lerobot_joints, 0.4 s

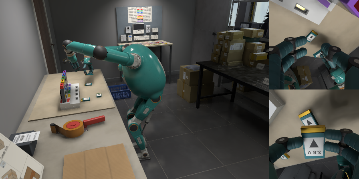R joints 99 51 -54 108 -86 84 14, 467 -9 99, 0 36 -93, -44 -84 -32, 32, tips 0 -26 129, 12 23 130, -12 23 130. L joints 129 77 -89 90 -49 78 -11, 533 174 210, -1 -45 -89, 64 -68 34, 24, tips 0 21 145, 12 -20 146, -12 -20 146. Torso joints 399. Base. Camera 160 1725 637, -6 -92 -38, -100 8 -3
{"right_j1.pos": 99.5, "right_j2.pos": 50.7, "right_j3.pos": -53.9, "right_j4.pos": 107.6, "right_j5.pos": -85.7, "right_j6.pos": 84.3, "right_j7.pos": 14.2, "right_grip.pos": 26, "right_thumb_x.pos": 0.0, "right_thumb_y.pos": -26.1, "right_thumb_z.pos": 129.4, "right_index_x.pos": 11.5, "right_index_y.pos": 23.4, "right_index_z.pos": 130.3, "right_middle_x.pos": -11.5, "right_middle_y.pos": 23.3, "right_middle_z.pos": 130.4, "left_j1.pos": 129.3, "left_j2.pos": 77.3, "left_j3.pos": -88.6, "left_j4.pos": 90.3, "left_j5.pos": -48.8, "left_j6.pos": 77.7, "left_j7.pos": -10.7, "left_grip.pos": 19, "left_thumb_x.pos": 0.0, "left_thumb_y.pos": 21.4, "left_thumb_z.pos": 145.4, "left_index_x.pos": 11.5, "left_index_y.pos": -20.2, "left_index_z.pos": 146.2, "left_middle_x.pos": -11.5, "left_middle_y.pos": -20.0, "left_middle_z.pos": 146.2, "t1.pos": 398.8, "forward.pos": 0.0, "left.pos": 0.0, "turn_left.pos": 0.0}

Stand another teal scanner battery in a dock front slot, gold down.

{"right_j1.pos": 94.5, "right_j2.pos": 44.9, "right_j3.pos": -50.9, "right_j4.pos": 102.3, "right_j5.pos": -87.5, "right_j6.pos": 70.4, "right_j7.pos": 53.2, "right_grip.pos": 14, "right_thumb_x.pos": 0.0, "right_thumb_y.pos": -20.2, "right_thumb_z.pos": 127.1, "right_index_x.pos": 11.5, "right_index_y.pos": 18.5, "right_index_z.pos": 128.3, "right_middle_x.pos": -11.5, "right_middle_y.pos": 18.3, "right_middle_z.pos": 128.4, "left_j1.pos": 111.7, "left_j2.pos": 85.8, "left_j3.pos": -79.5, "left_j4.pos": 103.3, "left_j5.pos": -42.5, "left_j6.pos": 61.5, "left_j7.pos": -51.9, "left_grip.pos": 19, "left_thumb_x.pos": 0.0, "left_thumb_y.pos": 21.4, "left_thumb_z.pos": 145.4, "left_index_x.pos": 11.5, "left_index_y.pos": -20.3, "left_index_z.pos": 146.1, "left_middle_x.pos": -11.5, "left_middle_y.pos": -20.3, "left_middle_z.pos": 146.2, "t1.pos": 398.8, "forward.pos": 0.0, "left.pos": -0.1, "turn_left.pos": 0.0}
